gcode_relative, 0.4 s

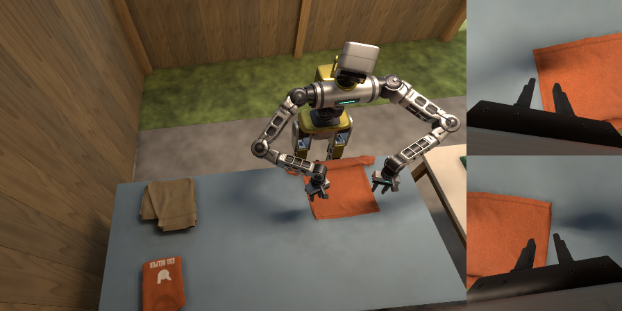R 434 -169 100, 19 6 -98, 33 -94 0, 36. L 439 149 101, 18 -6 -98, -38 -93 -1, 36. Base. Camera 934 -557 1426, -52 0 -85, 11 99 -6

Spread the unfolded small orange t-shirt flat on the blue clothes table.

T1 G91 G1 X33.1 Y9.2 Z-23.1 A0.7 B-1.5 C-11.2 S36.2
T2 G91 G1 X30.6 Y-7.8 Z-24.0 A-0.7 B-1.4 C11.2 S35.5
